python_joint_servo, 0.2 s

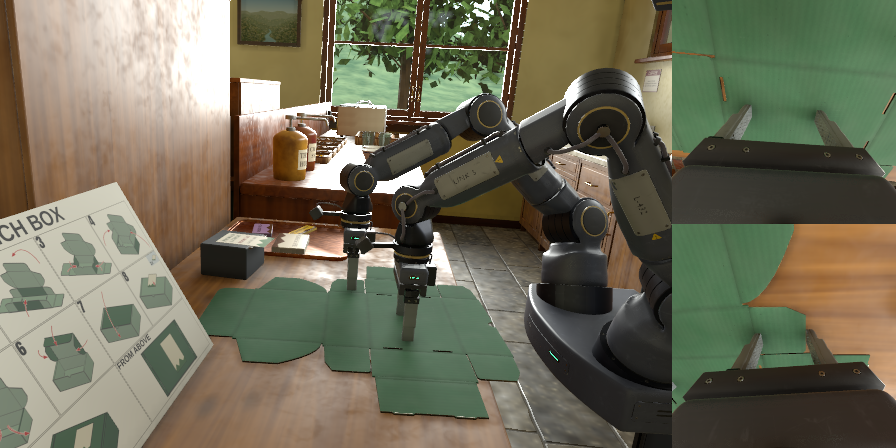R joints -17 51 -7 71 -11 63 18, 575 -93 15, 0 7 -100, 0 -100 -7, 63. L joints -11 38 9 95 -30 57 37, 478 100 15, 1 0 -100, 0 -100 0, 92. Torso joints 395. Base. Camera 603 945 419, 1 -97 -26, -100 -3 5
right.servo_j([-0.298, 0.883, -0.129, 1.234, -0.196, 1.094, 0.311])
right.gripper.move(0.063)
left.servo_j([-0.185, 0.671, 0.156, 1.663, -0.524, 0.988, 0.644])
left.gripper.move(0.092)
torso.move(0.395)
base.move(0.000, 0.000, 0.000)

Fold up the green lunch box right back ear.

right.servo_j([-0.296, 0.887, -0.123, 1.228, -0.189, 1.094, 0.309])
left.servo_j([-0.182, 0.686, 0.151, 1.670, -0.529, 0.969, 0.647])
torso.move(0.394)
